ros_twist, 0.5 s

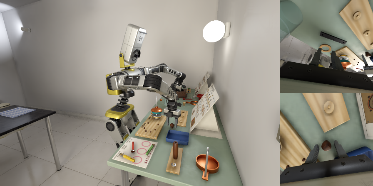R 398 -59 825, 0 0 -100, 97 -24 0, 50. L 333 255 943, -39 -23 -89, 50 -87 0, 32. Base. Camera 549 -974 1314, -38 89 -26, 92 38 -5

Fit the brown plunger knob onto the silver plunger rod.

right_twist: {linear: {x: 0.000, y: -0.001, z: -0.004}, angular: {x: 0.00, y: 0.00, z: 0.00}}
right_gripper: {position: 0.010}
left_twist: {linear: {x: 0.000, y: 0.000, z: 0.000}, angular: {x: 0.00, y: 0.00, z: 0.00}}
left_gripper: {position: 0.032}
cmd_vel: {linear: {x: 0.000, y: 0.000}, angular: {z: 0.000}}
